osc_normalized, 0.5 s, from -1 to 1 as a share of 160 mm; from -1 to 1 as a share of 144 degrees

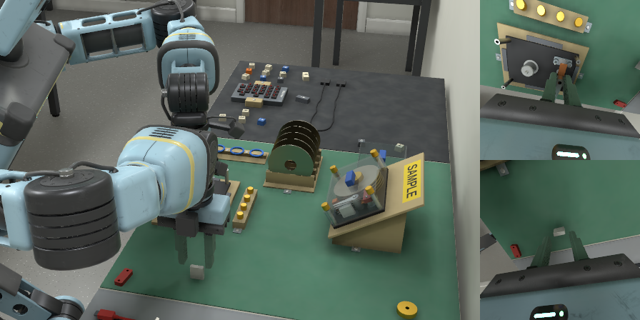R 458 -160 49, 0 0 -100, 97 -25 0, 36. L 446 28 61, 1 0 -100, -23 -97 -1, 15. Base. Camera 525 -1041 765, 1 86 -51, 100 -1 0

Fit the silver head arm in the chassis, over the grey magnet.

[0.000, 0.000, 0.000, 0.000, 0.000, 0.000, 0.35, -0.001, 0.001, -0.067, 0.000, 0.000, 0.000, 1.00, 0.000, 0.000, 0.000]
